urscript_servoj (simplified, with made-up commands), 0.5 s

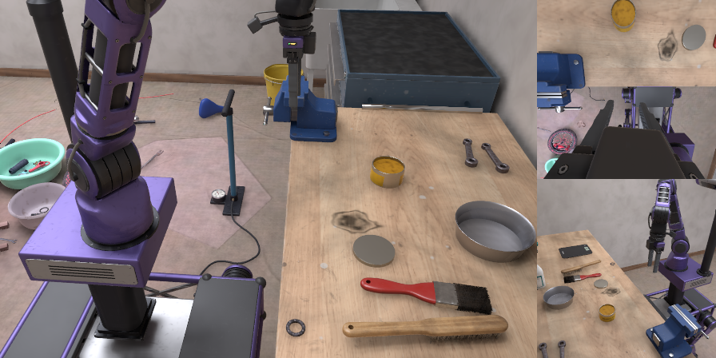R joints 36 20 85 103 -23 75 60, 368 224 216, 3 -1 -100, -9 -100 1, 46. Torso joints 76. Camera 382 -663 649, -6 80 -60, 100 8 0
servoj([0.6255, 0.3525, 1.4784, 1.8009, -0.3998, 1.3147, 1.0395])
rq_move(108)
set_torso([0.076])

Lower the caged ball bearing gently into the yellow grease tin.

servoj([1.2669, 0.3689, 1.8318, 2.0163, -0.4505, 1.2181, 0.9414])
